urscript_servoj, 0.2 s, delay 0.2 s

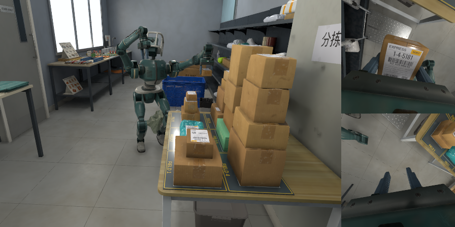R joints 137 26 -98 61 118 -111 -78, 487 -180 1124, 18 4 -98, 87 46 18, 44. L joints 115 29 -90 39 95 -115 -1, 573 332 998, -1 0 -100, -20 -98 1, 80. Torso joints 185. Base. Camera 2304 -551 1307, -89 30 -34, 31 95 3
servoj([2.3869, 0.4483, -1.7170, 1.0695, 2.0568, -1.9325, -1.3700]) # right
rq_move(153) # right
servoj([2.0084, 0.5079, -1.5689, 0.6750, 1.6524, -2.0099, -0.0181]) # left
rq_move(69) # left
set_torso([0.185])
set_base([0.000, 0.000, 0.0000])

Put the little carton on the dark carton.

servoj([2.3865, 0.4480, -1.7170, 1.0687, 2.0571, -1.9327, -1.3702]) # right
servoj([2.0087, 0.5069, -1.5692, 0.6733, 1.6521, -2.0104, -0.0191]) # left
rq_move(83) # left
set_base([0.072, -0.039, -0.0412])
